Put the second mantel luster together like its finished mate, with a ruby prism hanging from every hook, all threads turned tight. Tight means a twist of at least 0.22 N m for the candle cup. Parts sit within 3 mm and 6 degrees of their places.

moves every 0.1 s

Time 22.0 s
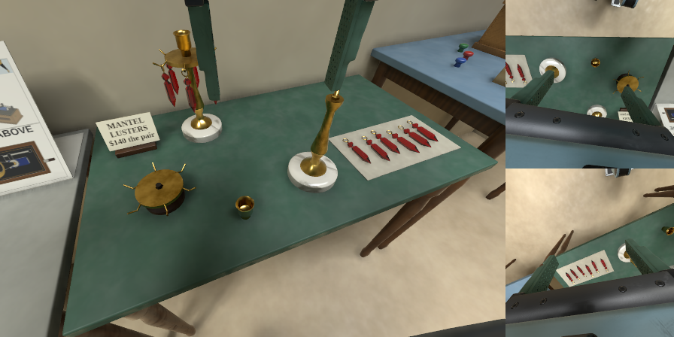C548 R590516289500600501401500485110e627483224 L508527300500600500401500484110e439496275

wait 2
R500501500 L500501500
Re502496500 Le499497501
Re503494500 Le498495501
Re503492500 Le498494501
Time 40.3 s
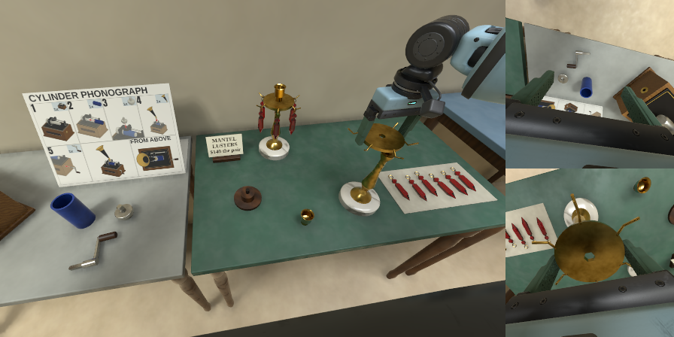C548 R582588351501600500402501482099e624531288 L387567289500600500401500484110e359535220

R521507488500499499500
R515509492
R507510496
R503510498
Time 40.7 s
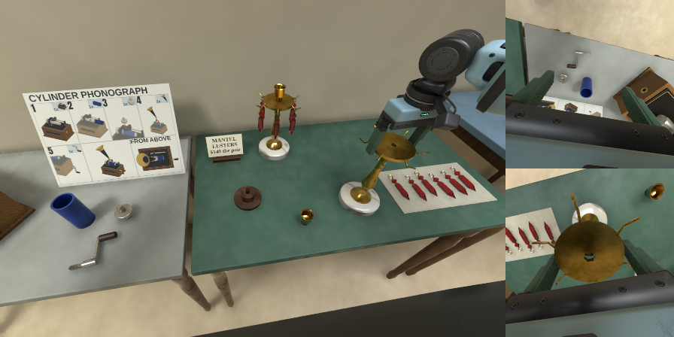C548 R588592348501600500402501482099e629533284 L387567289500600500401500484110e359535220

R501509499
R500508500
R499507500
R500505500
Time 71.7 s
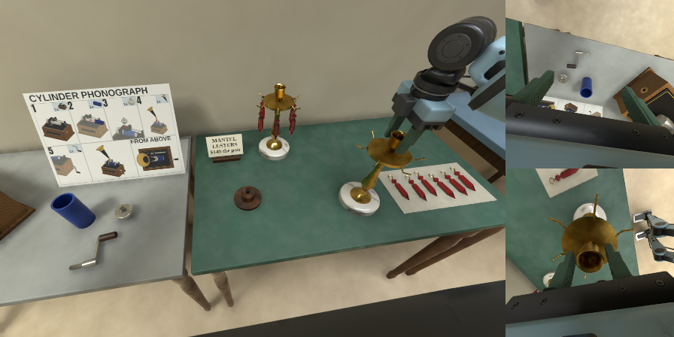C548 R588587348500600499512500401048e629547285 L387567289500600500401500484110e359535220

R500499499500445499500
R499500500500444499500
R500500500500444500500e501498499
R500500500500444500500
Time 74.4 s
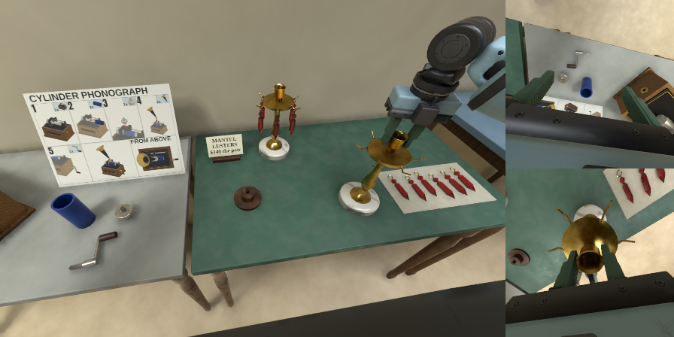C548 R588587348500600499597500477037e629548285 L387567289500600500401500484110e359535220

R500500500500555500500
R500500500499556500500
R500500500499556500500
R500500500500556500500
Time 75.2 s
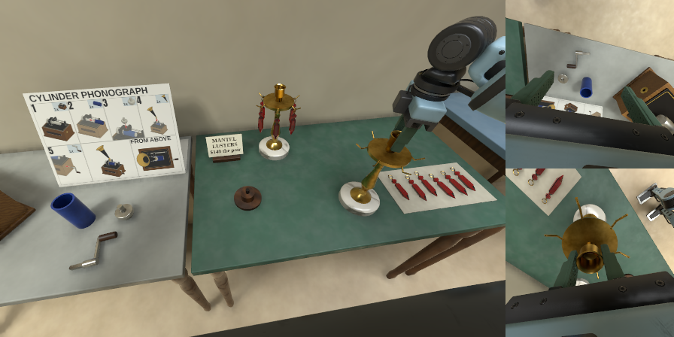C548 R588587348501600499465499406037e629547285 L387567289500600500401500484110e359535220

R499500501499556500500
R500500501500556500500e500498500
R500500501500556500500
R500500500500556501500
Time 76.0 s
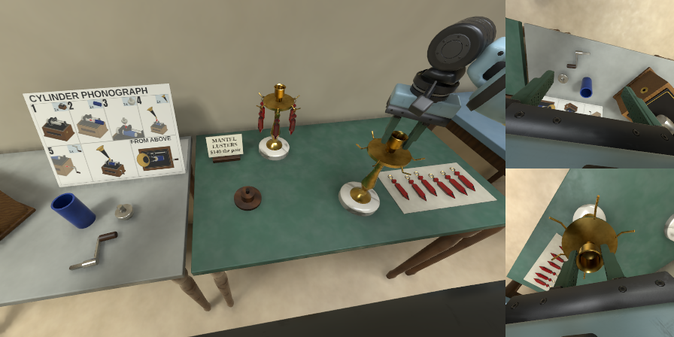C548 R588587348500600499411501546036e629548285 L387567289500600500401500484110e359535220

R500500500500556500500
R500500500500555501500
R500500500500556501500e501498499
R500500500500556500500
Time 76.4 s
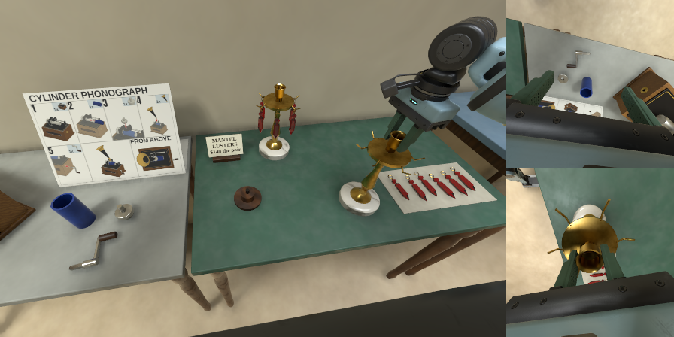C548 R588587348500600500486500599036e629548285 L387567289500600500401500484110e359535220

R500500500500555500500
R500500500500548500500
R500500501500538500500
R500500501500521500500
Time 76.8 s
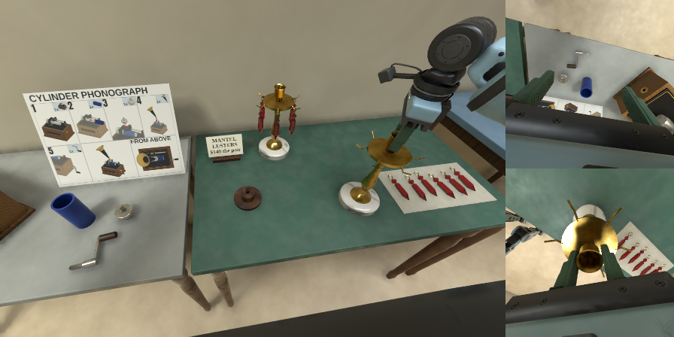C548 R588587348500600500554500584036e629549285 L387567289500600500401500484110e359535220

R500500501500507500500
hold
hold
R500500500500500501512
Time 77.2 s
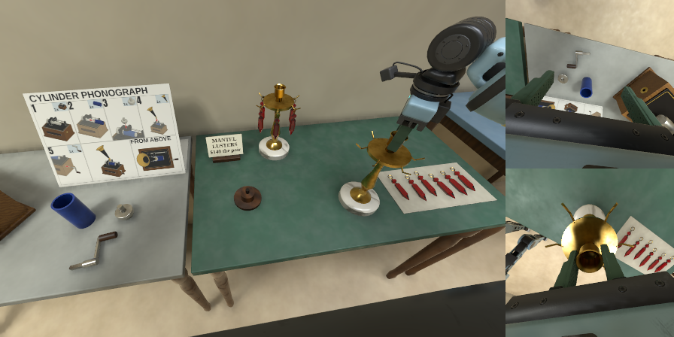C548 R588587348500600500559500580036e629549285 L387567289500600500401500484110e359535220

R500500500499497501500
R500500500499484500500
R500500500500470500500e501497499
R500500500500457500500
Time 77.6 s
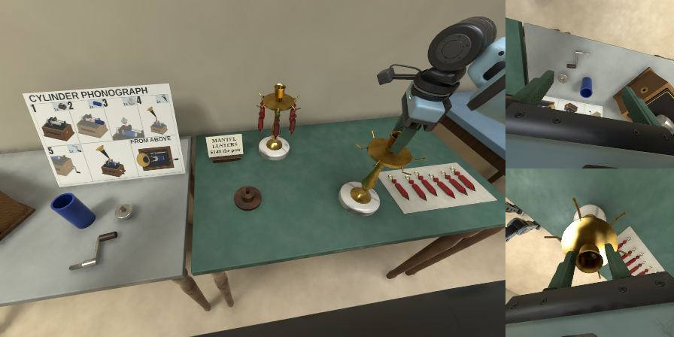C548 R588587348500600499539501592048e629548285 L387567289500600500401500484110e359535220

R500500500500448500500
R500501500500444500500
R500500500500444500500e501497499
R500500500500444500500
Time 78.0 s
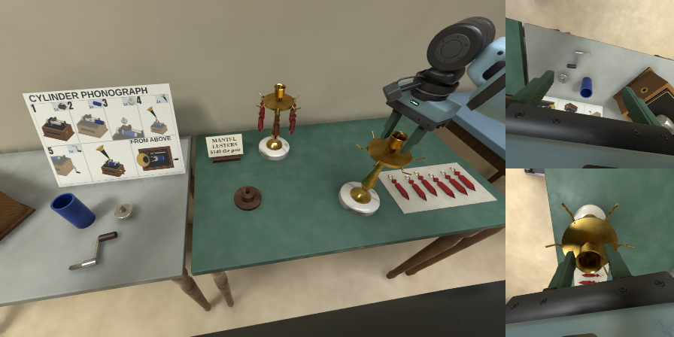C548 R588587348500600498450501587048e629548285 L387567289500600500401500484110e359535220

R500500500501445500500
R500500500501444500500
R500500500500445500500
R500500500500445500500e500497500
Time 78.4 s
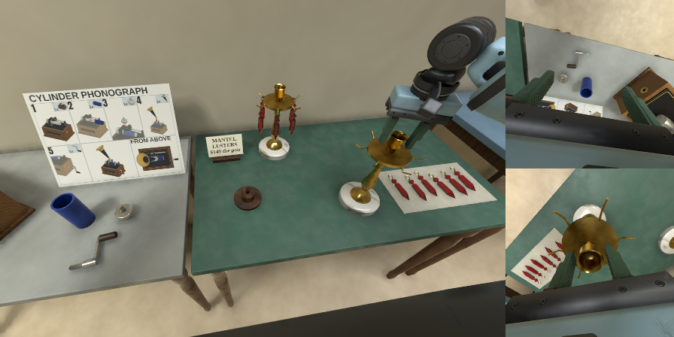C548 R588587348500600499402500521048e629548285 L387567289500600500401500484110e359535220

R500500500500444500500
R500499500500444500500
R500501500500444499500
R500500500501444500500
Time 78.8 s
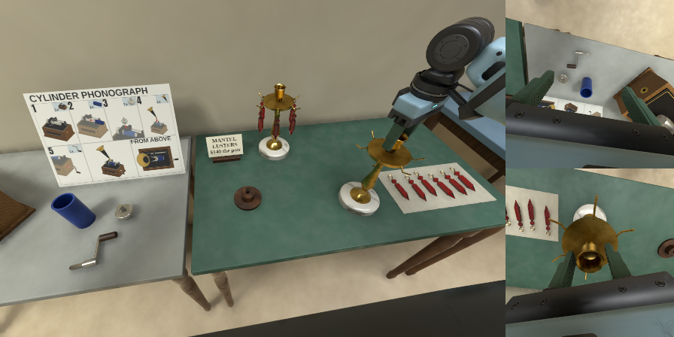C548 R588587348501600499420500440048e628548285 L387567289500600500401500484110e359535220

R500500500500444500500e501497499
R500500500500445500500
R500500500500445500500
R500500500501444500500
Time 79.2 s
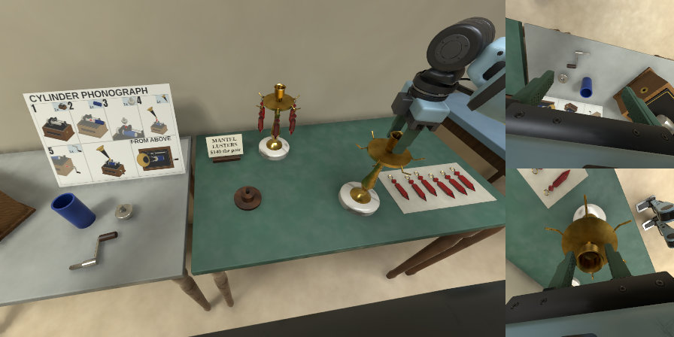C548 R588587348500600499481499402048e629548285 L387567289500600500401500484110e359535220

R500500500501444500500
R500500500500444500500e501498499
R500500500500444499500
R500500500501445499500
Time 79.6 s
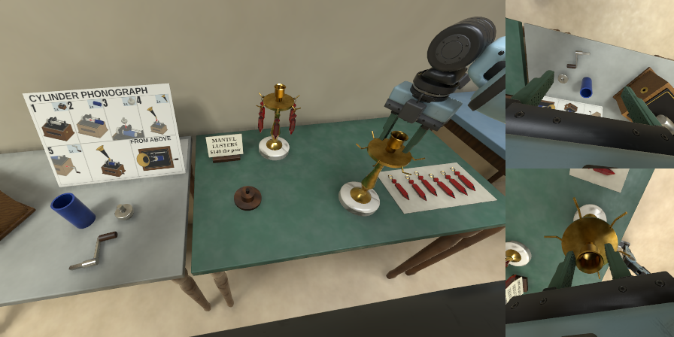C548 R588587348501600500569499427048e629547285 L387567289500600500401500484110e359535220

R500500500500445500500
R500500500500444500500e500497500
R500500500500445500500
R500499500500452500500
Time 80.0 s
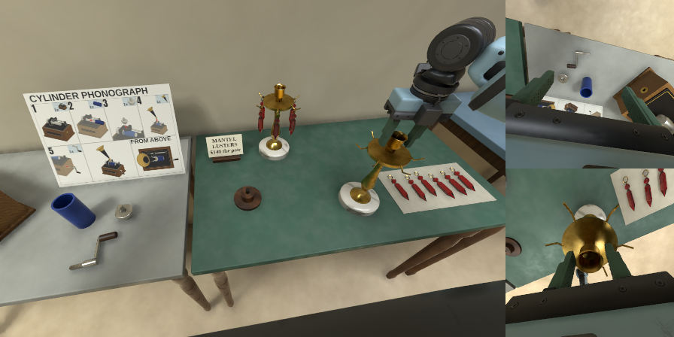C548 R588587348500600499600500492048e629547285 L387567290500600500401500484110e359535220

R500500500500462500500
R500500501500478500500
hold
R500500500
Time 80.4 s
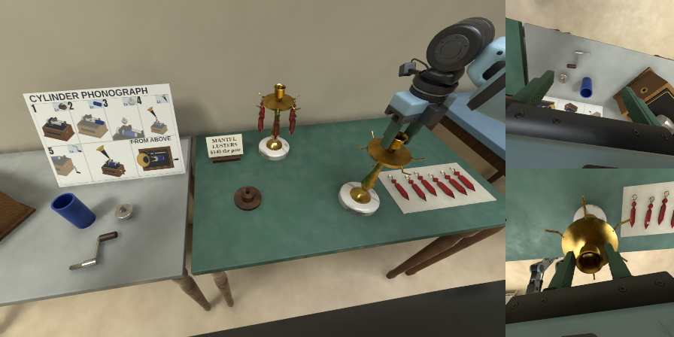C548 R588587348500600499596500528048e629547285 L387567289500600500401500484110e359535220

hold
R500500500500500500485
hold
hold
hold
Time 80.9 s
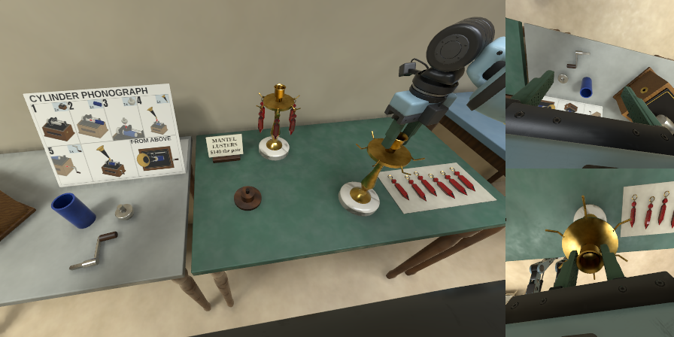C548 R588587348500600499596500528036e629547285 L387567289500600500401500484110e359535220

R500500500500503500500
R500500500500516500500
R500500500500530500500
R500500500500543500500e501498499
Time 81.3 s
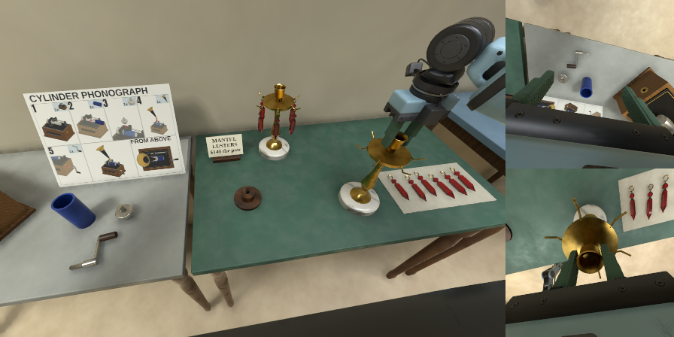C548 R588587348500600499600500505036e629548285 L387567289500600500401500484110e359535220

R500500500500552500500
R500500500500555500500
R500500500500556500500
R500500500500556500500
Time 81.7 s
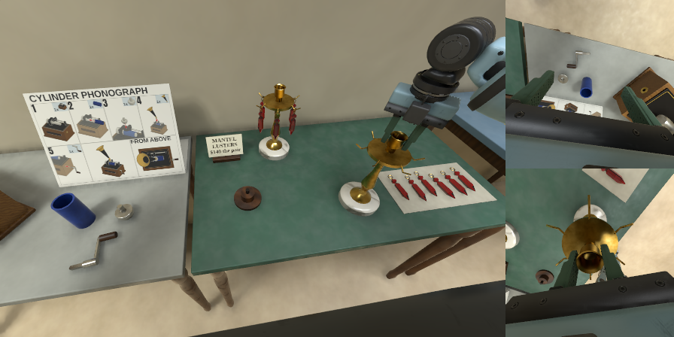C548 R588587348500600499573499431036e629548285 L387567289500600500401500484110e359535220

R500500500500556500500e500498500
R500500500500556500500
R500500500500556500500
R500500500499556500500
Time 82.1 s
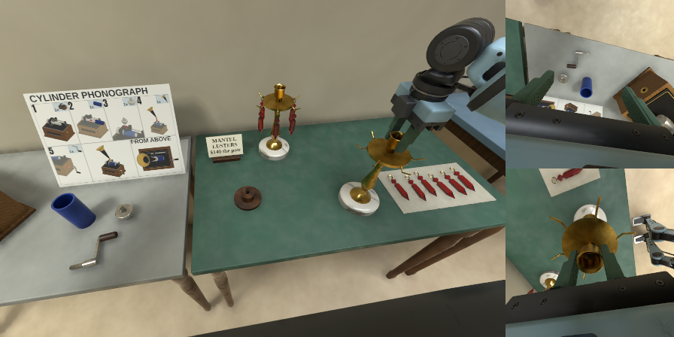C548 R588588348501600499507499400036e629548285 L387567290500600500401500484110e359535220

R500500500499556500500e500500500
R500500500500556500500
R500500501500556500500
R500500501500556500500e500499500
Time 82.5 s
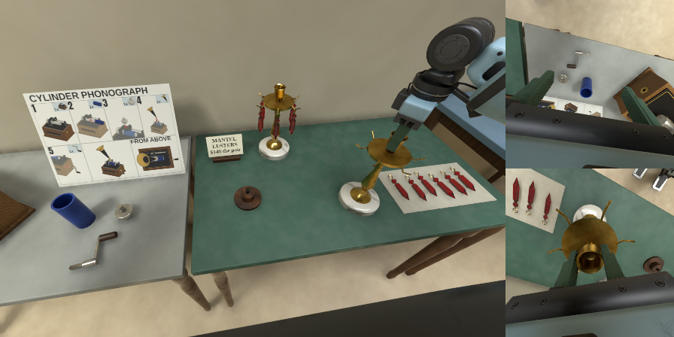C548 R588587347501600499423500436036e629548285 L387567289500600500401500484110e359535220

R500500501500556500500
R500500501500556500500
R500500501500556500500
R500500501500556500500e500499500
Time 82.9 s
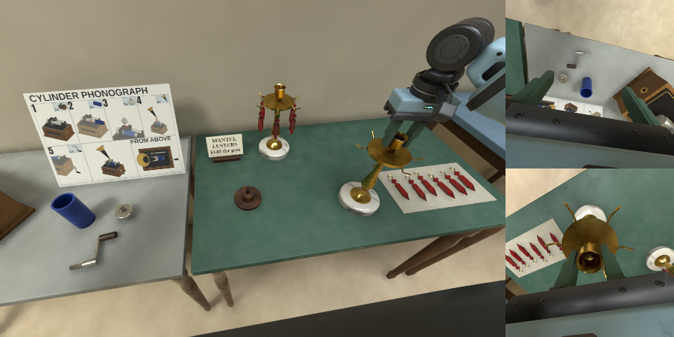C548 R588587347500600498401501516036e629548285 L387567289500600500401500484110e359535220

R500500501500556500500
R500500501500556500500
R501500501500556500500
R501500501500556500500e501500499
